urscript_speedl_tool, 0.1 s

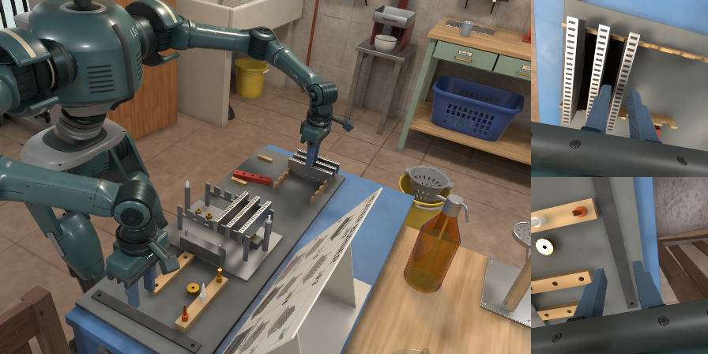R -166 664 571, 0 100 0, -46 0 -89, 34. L 204 673 1117, 0 100 0, -48 0 -88, 22. Base. Camera 759, 6 56 83, 100 -10 0

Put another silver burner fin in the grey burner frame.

speedl(in_tool([0.000, 0.000, 0.000, 0.00, 0.00, 0.00]), a=5) # right
rq_move(177) # right
speedl(in_tool([0.000, -0.002, 0.073, 0.00, 0.00, 0.00]), a=5) # left
rq_move(203) # left
set_base([0.000, 0.000, 0.00])
